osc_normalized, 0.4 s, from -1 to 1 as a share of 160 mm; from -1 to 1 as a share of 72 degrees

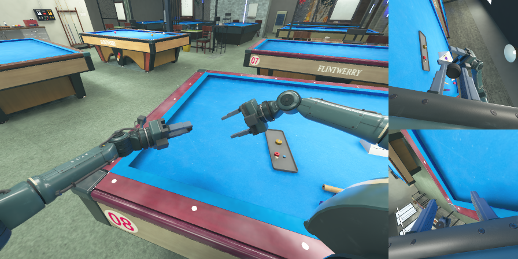R 513 -359 205, 56 55 -62, -60 -25 -76, 66. L 531 -195 237, 0 -100 0, -43 0 90, 26. Base. Head -24 36. Camera 109 -36 554, 74 -33 -59, -41 -91 0

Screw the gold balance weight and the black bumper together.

[-0.048, -0.402, -0.202, -0.221, 0.019, -0.015, -0.19, 0.004, -0.004, -0.001, 0.000, 0.635, -0.006, 0.99, 0.000, 0.000, 0.000, 0.000, 0.000]
